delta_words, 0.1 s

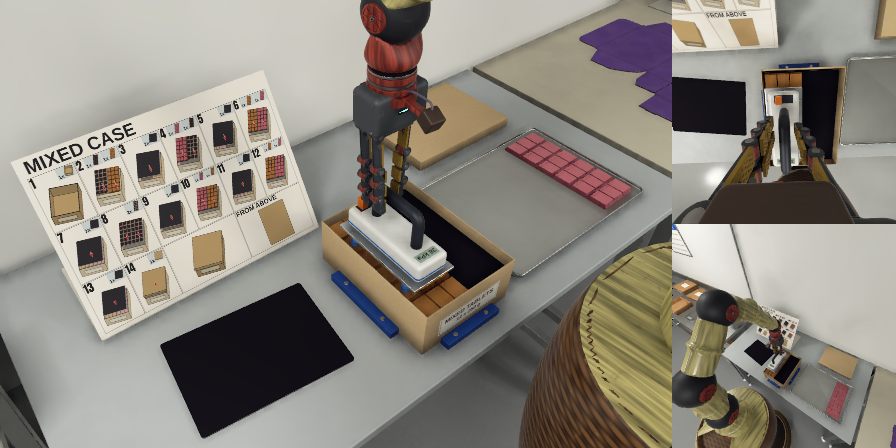R 68 576 677, 1 100 -1, 80 0 60, 32. Base. Camera 778, -1 69 72, 100 1 0

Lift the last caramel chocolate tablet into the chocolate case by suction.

R left 25 down 19 away 34 tipaway 0 B500500500
